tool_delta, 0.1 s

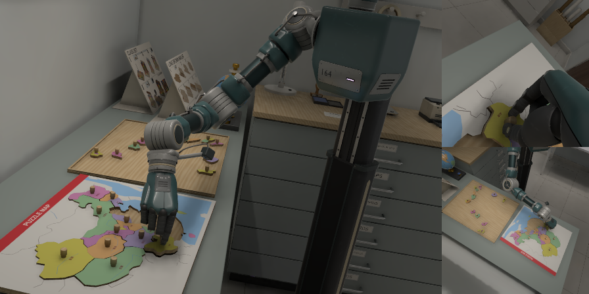R -51 518 832, 0 100 1, 15 1 -99, 1, tips 15 35 125, 16 58 126, 7 44 65, -10 42 57, -22 41 52. Base. Camera 564, 5 33 94, 99 -14 0

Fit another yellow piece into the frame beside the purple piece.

R500499503500500500499t501509497i501490497m500500500r500500500l501499501 B500500500
